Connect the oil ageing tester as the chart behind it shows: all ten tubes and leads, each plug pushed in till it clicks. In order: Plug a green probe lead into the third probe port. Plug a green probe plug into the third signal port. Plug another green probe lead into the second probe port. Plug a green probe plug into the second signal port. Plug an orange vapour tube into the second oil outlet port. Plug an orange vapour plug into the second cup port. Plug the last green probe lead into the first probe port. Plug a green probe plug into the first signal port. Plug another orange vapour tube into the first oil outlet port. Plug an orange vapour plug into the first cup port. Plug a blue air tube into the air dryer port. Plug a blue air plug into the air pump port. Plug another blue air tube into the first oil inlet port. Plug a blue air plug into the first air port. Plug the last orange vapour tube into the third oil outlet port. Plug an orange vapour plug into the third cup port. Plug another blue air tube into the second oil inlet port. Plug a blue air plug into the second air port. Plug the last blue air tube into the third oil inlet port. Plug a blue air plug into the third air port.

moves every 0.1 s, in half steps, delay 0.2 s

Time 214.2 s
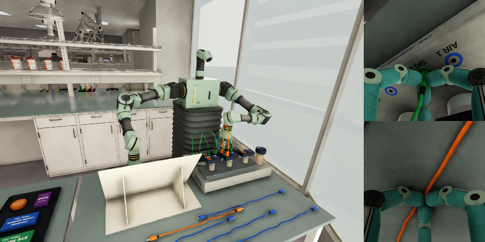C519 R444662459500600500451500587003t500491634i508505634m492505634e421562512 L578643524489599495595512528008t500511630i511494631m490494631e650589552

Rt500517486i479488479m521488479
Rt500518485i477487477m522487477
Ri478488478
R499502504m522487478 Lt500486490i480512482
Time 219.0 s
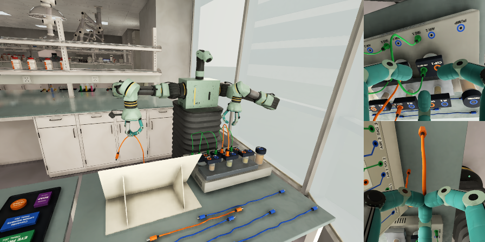C519 R444590459501600501521499598000t500492633i507504633m494505632e413544521 L588592527489599490580515558039t500528633i524486633m476486633e658559550

R546384523505518496500 L526412492490520523500
R558372530508522493500 L537438488488524529500
R573370536508526493500 L548460484486528532500
R584376542509528492500e533422483 L553472480483528535500
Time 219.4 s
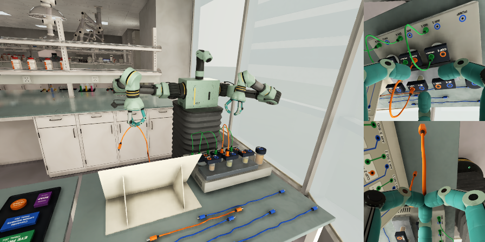C519 R452572463504600504531495595000t500492633i507504633m494505632e416539518 L592576525474596487583529547040t500528633i524486633m475486633e663554554

R595388550510528493500 L553476480483528535500
R603398554512530491500 L549478479484526533500
R609408559512530491500e541440479 L539482485486522527500
R613412559510530490500e544446476 L529488489490516520500
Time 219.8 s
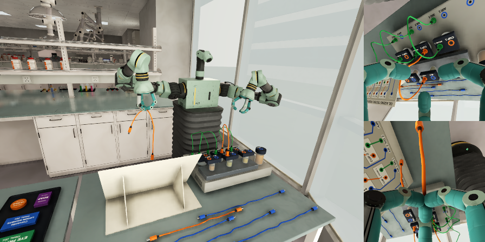C519 R465556469509599507544490589000t500492633i507504633m494505632e421527516 L599573522457589485583546533040t500528633i524486633m475486633e670560566

R615416561510530490500e548444477 L516492495
R616416562510532490500e551448473 L508496499496504505500
R616416562510532490500e557454468
R618416560510532490500
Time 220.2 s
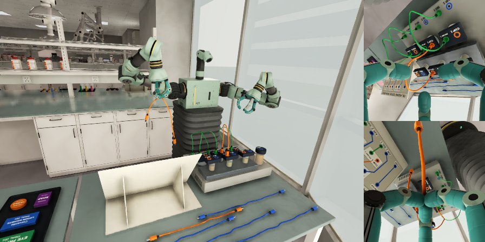C519 R483542478515598511557482580000t500492633i507504633m494505632e428519512 L602571520448584484580554525040t500528633i524486633m475486633e672563570

R618420560510530490500
R616428559510530490500
R615440561510530490500
R615456561510532490500
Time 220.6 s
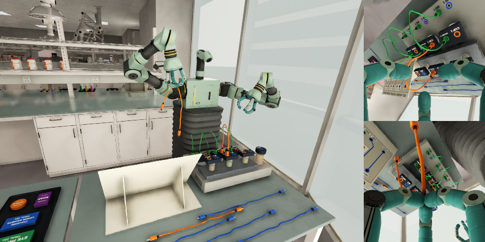C519 R502530487522597513569476568000t500492633i507504633m495505632e438512507 L602571520448584484580555524040t500528633i524486633m475486633e672563570

R615468561510532490500
R615476561510532490500
R615484561510532490500
R616492562510530490500
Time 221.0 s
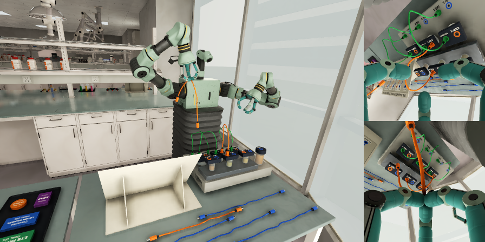C519 R521523497528595513579469554000t500492633i507504633m495505632e450510500 L602571520448584484580554524040t500528633i524486633m475486633e672563570

R616496562510528490500
R615498561510526490500
R615498561509524492500
R614498562508520493500
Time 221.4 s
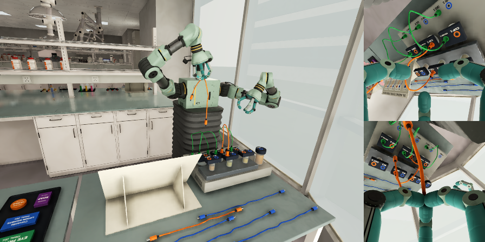C519 R540523506535593513584463539000t500492633i507504633m495505632e464510494 L602571520448584484580554524040t500528633i524486633m475486633e672563570

R614498562506516495500e612494483 L498496503
R614498562504514495500t500517486e617494489
R613498559504510495500e616492496
R612498558
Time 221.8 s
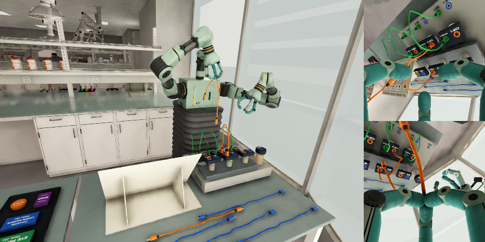C519 R561523517539591512587459528000t500492633i507504633m495505632e481509491 L602571520448584484580555524040t500528633i524486633m475486633e672563570

R604498555
R595498550
R584498545
R571498539
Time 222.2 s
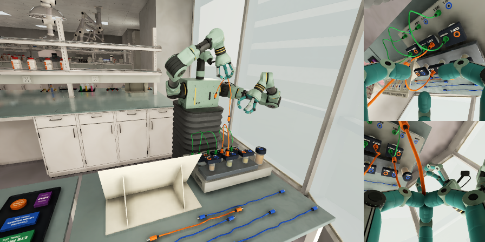C519 R576523524540591512587458526000t500492633i507504633m495505632e499506493 L603571520448584484580555524040t500528633i524486633m475486633e672563570

R557498531
R543498526
R529496518
R519496512
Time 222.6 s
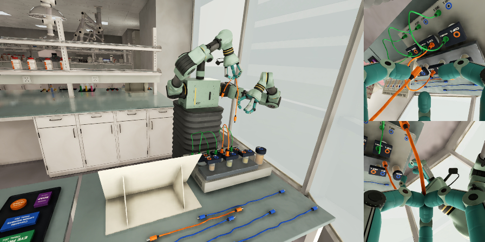C519 R588523530540591512587458526000t500492633i507504633m495505632e509504496 L603571520448584484580555524040t500528633i524486633m475486633e672563570

hold
hold
R498498503
hold
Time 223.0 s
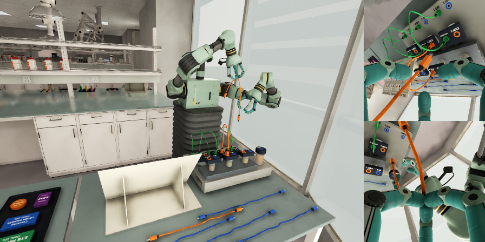C519 R590523531540591512587458526000t500492633i507504633m495505632e512504497 L603571520448584484580555524040t500528633i524486633m475486633e672563570

hold
hold
hold
R492498501 L494498501
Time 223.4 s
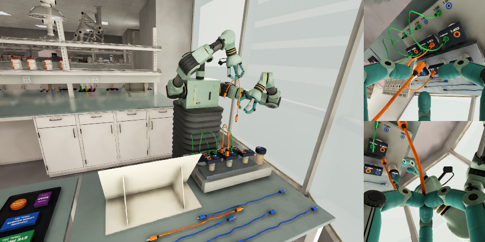C519 R590523531540591512587458526000t500492633i507504633m495505632e512504497 L603571520448584484580555524040t500528633i524486633m475486633e672563570

L492498501
R492498501
hold
hold
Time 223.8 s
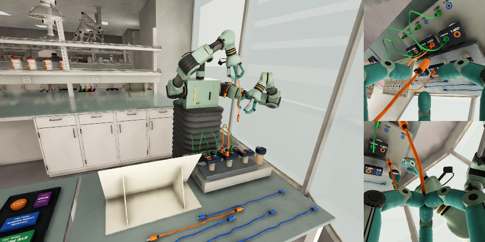C519 R590523531540591512587458526000t500492633i507504633m495505632e512504497 L602571520448584484580555524040t500528633i524486633m475486633e671563570

R496498502
hold
hold
hold
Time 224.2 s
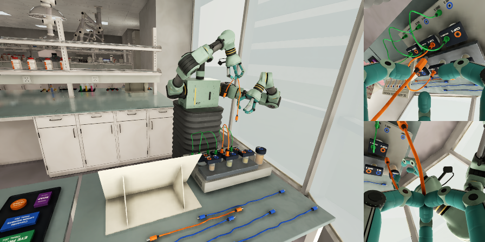C519 R590523531540591512587458526000t500492633i507504633m495505632e512504497 L602571520448584484580555524040t500528633i524486633m475486633e671563570

hold
R496498502
hold
hold
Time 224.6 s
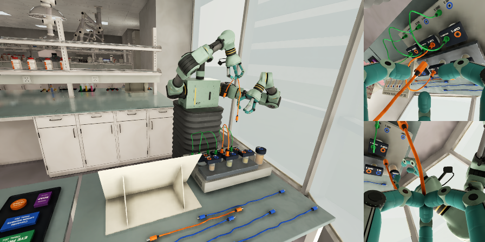C519 R590523531540591512587458526000t500492633i507504633m495505632e512504497 L602571520448584484580555524040t500528633i524486633m475486633e671563570

hold
hold
hold
hold
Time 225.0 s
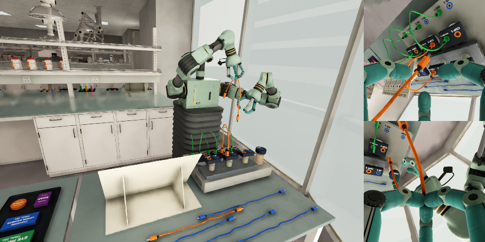C519 R590523531540591512587458526000t500492633i507504633m495505632e512504497 L602571520448584484580555524040t500528633i524486633m475486633e671563570

hold
hold
hold
hold
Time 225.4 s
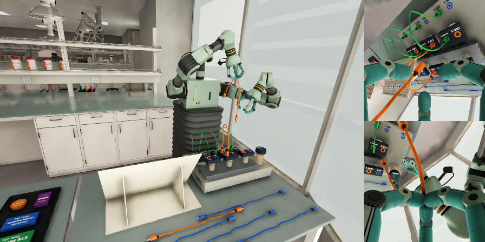C519 R590523531540591512587458526000t500492633i507504633m495505632e512504497 L602571520448584484580555524040t500528633i524486633m475486633e671563570

hold
hold
hold
hold
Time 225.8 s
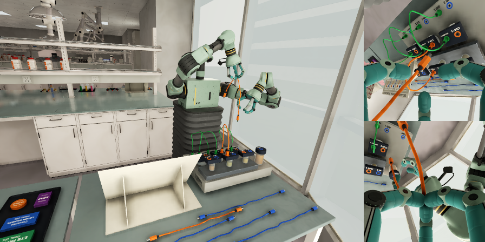C519 R590523531540591512587458526000t500492633i507504633m495505632e512504497 L602571520448584484580555524040t500528633i524486633m475486633e671563570

hold
hold
hold
hold
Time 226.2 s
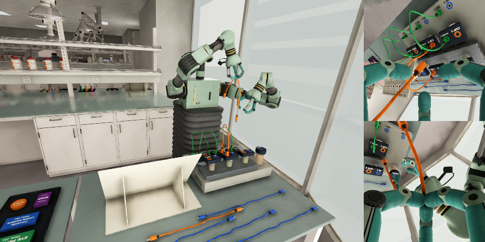C519 R590523531540591512587458526000t500492633i507504633m495505632e512504497 L602571520448584484580555524040t500528633i524486633m475486633e671563570

hold
hold
hold
hold
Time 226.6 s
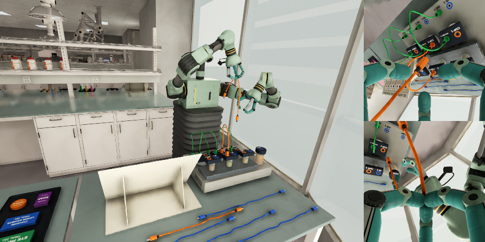C519 R590523531540591512587458526000t500492633i507504633m495505632e512504497 L602571520448584484580555524040t500528633i524486633m475486633e671563570

hold
hold
hold
hold
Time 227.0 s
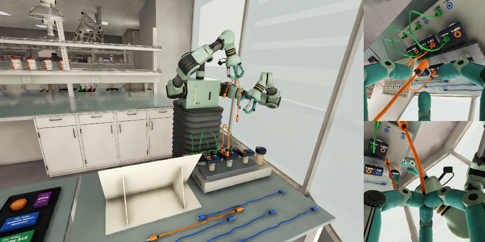C519 R590523531540591512587458526000t500492633i507504633m495505632e512504497 L602571520448584484580555524040t500528633i524486633m475486633e671563570

hold
hold
hold
hold
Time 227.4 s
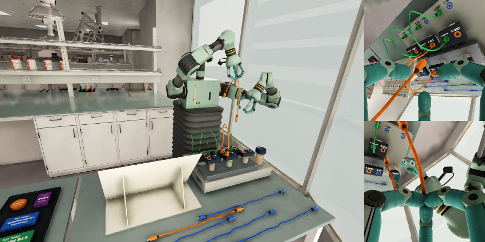C519 R590523531540591512587458526000t500492633i507504633m495505632e512504497 L602571520448584484580555524040t500528633i524486633m475486633e671563570

hold
hold
hold
hold
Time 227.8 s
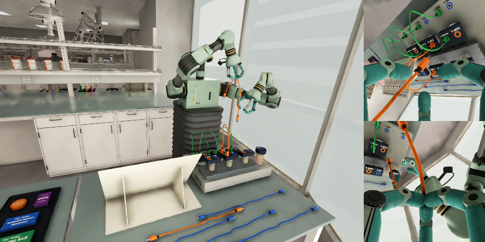C519 R590523531540591512587458526000t500492633i507504633m495505632e512504497 L602571520448584484580555524040t500528633i524486633m475486633e671563570

hold
hold
hold
hold
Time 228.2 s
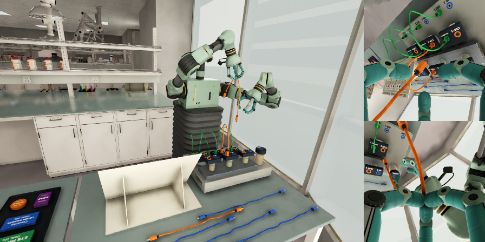C519 R590523531540591512587458526000t500492633i507504633m495505632e512504497 L602571520448584484580555524040t500528633i524486633m475486633e671563570

hold
hold
hold
hold
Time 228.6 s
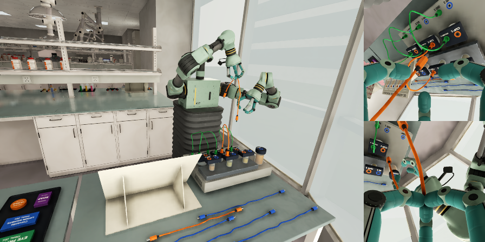C519 R590523531540591512587458526000t500492633i507504633m495505632e512504497 L602571520448584484580555524040t500528633i524486633m475486633e671563570

hold
hold
hold
hold
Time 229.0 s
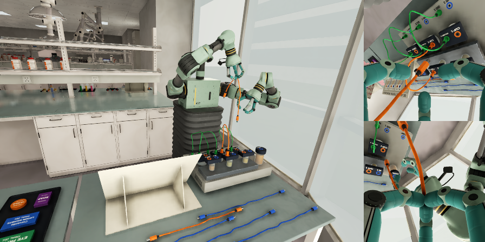C519 R590523531540591512587458526000t500492633i507504633m495505632e512504497 L602571520448584484580555524040t500528633i524486633m475486633e671563570

hold
hold
hold
hold
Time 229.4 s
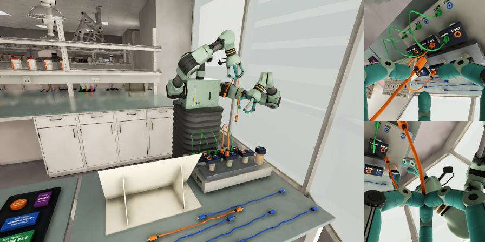C519 R590523531540591512587458526000t500492633i507504633m495505632e512504497 L602571520448584484580555524040t500528633i524486633m475486633e671563570

hold
hold
hold
hold
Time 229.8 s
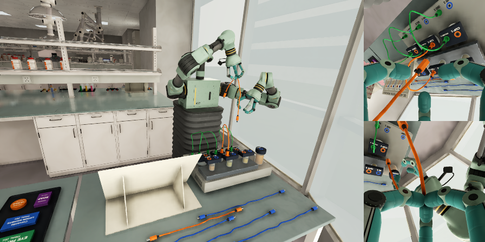C519 R590523531540591512587458526000t500492633i507504633m495505632e512504497 L602571520448584484580555524040t500528633i524486633m475486633e671563570

hold
hold
hold
hold
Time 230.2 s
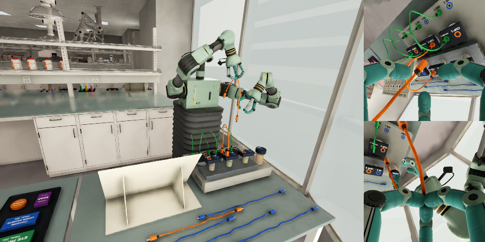C519 R590523531540591512587458526000t500492633i507504633m495505632e512504497 L602571520448584484580555524040t500528633i524486633m475486633e671563570

hold
hold
hold
hold
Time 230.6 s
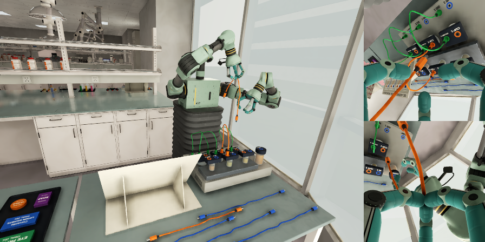C519 R590523531540591512587458526000t500492633i507504633m495505632e512504497 L602571520448584484580555524040t500528633i524486633m475486633e671563570

hold
hold
hold
hold
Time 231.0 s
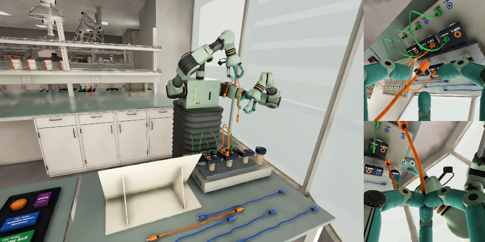C519 R590523531540591512587458526000t500492633i507504633m495505632e512504497 L602571520448584484580555524040t500528633i524486633m475486633e671563570

hold
hold
hold
hold
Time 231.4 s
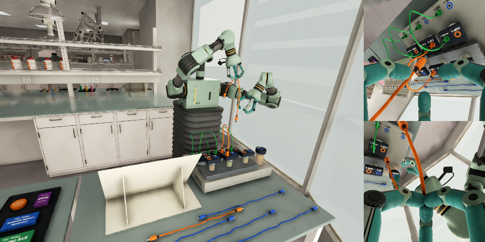C519 R590523531540591512587458526000t500492633i507504633m495505632e512504497 L602571520448584484580555524040t500528633i524486633m475486633e671563570

hold
hold
hold
hold
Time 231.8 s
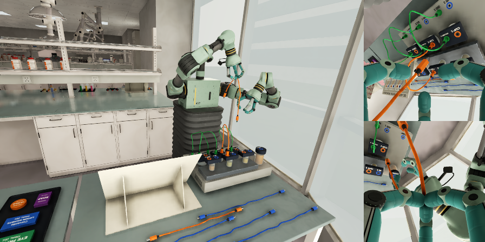C519 R590523531540591512587458526000t500492633i507504633m495505632e512504497 L602571520448584484580555524040t500528633i524486633m475486633e671563570

hold
hold
hold
hold
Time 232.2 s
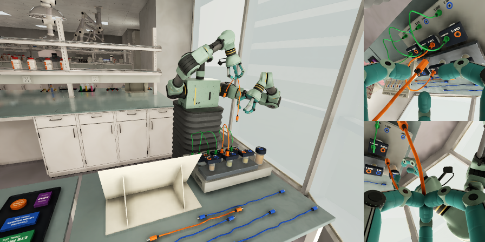C519 R590523531540591512587458526000t500492633i507504633m495505632e512504497 L602571520448584484580555524040t500528633i524486633m475486633e671563570

hold
L490504497t500499500i499500500m501500500
L479514491503502500500
L464528485506502499500
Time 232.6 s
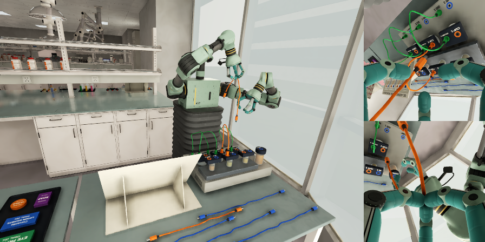C519 R590523531540591512587458526000t500492633i507504633m495505632e512504497 L602571520448584484580555524040t500528633i524486633m476486633e671563569

L453540479507502500500
L449544481
L451544485
L463534492
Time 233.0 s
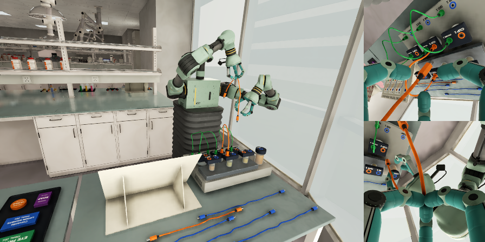C519 R590523531540591512587458526000t500492633i507504633m495505632e512504497 L596577517447584487580554525038t500527633i523486633m476486633e668567564

L474524495
L486512499
hold
hold
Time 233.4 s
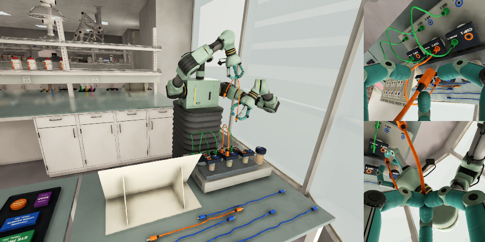C519 R590523531540591512587458526000t500492633i507504633m495505632e512504497 L591582515447584488580554525038t500527633i523486633m476486633e666571562

hold
hold
hold
hold
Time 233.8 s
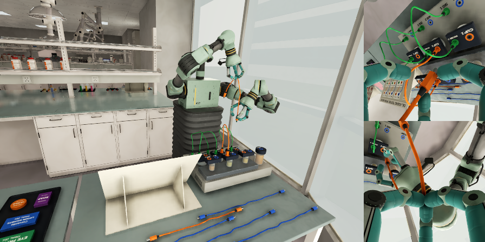C519 R590523531540591512587458526000t500492633i507504633m495505632e512504497 L591582515447584488580554525038t500527633i523486633m476486633e666571562

hold
hold
hold
hold
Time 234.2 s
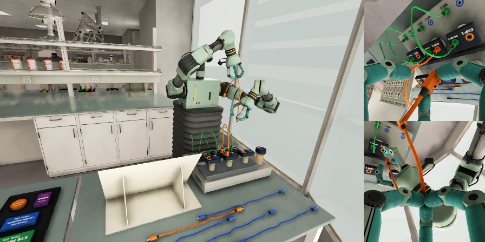C519 R590523531540591512587458526000t500492633i507504633m495505632e512504497 L591582516447584488580554525038t500527633i523486633m476486633e666571562

hold
hold
hold
hold
